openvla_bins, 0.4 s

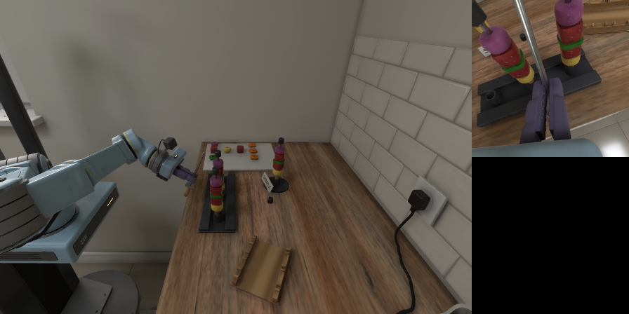R -126 60 664, 89 46 4, -21 49 -85, 5. Camera 503, 1 -87 -50

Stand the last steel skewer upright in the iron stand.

153 91 187 118 147 76 0
